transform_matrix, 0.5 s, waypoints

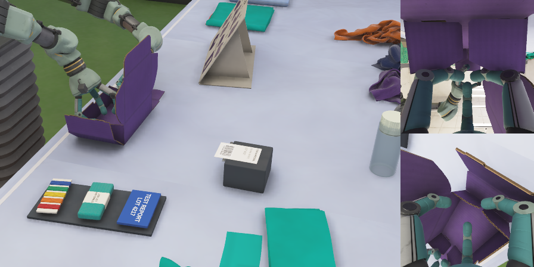R 553 -113 888, 50 -2 -87, -86 4 -50, 56, tips 0 -39 136, 30 18 136, -30 17 136. L 542 78 884, -4 -92 -38, 88 15 -45, 13, tips 0 14 132, 13 -7 132, -13 -7 132. Base. Camera 1157 -1377 1656, -21 83 -51, 97 26 3
right matrix: -0.044 -0.865 0.501 0.553 -0.999 0.041 -0.015 -0.113 -0.007 -0.501 -0.866 0.888; gripper: 0.056; thumb: 0.000 -0.039 0.136; index: 0.030 0.018 0.136; middle: -0.030 0.017 0.136
left matrix: -0.473 0.881 -0.038 0.542 0.355 0.151 -0.922 0.078 -0.806 -0.449 -0.384 0.884; gripper: 0.013; thumb: 0.000 0.014 0.132; index: 0.013 -0.007 0.132; middle: -0.013 -0.007 0.132
base: 0.000 0.000 0.000

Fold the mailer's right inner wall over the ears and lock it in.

right matrix: 0.085 -0.859 0.504 0.513 -0.987 -0.002 0.164 -0.185 -0.140 -0.511 -0.848 0.953; gripper: 0.053; thumb: 0.000 -0.035 0.136; index: 0.031 0.018 0.136; middle: -0.030 0.018 0.136
left matrix: -0.482 0.875 -0.044 0.539 0.350 0.146 -0.925 0.079 -0.803 -0.462 -0.377 0.873; gripper: 0.021; thumb: 0.000 0.018 0.134; index: 0.021 -0.007 0.135; middle: -0.013 -0.008 0.132
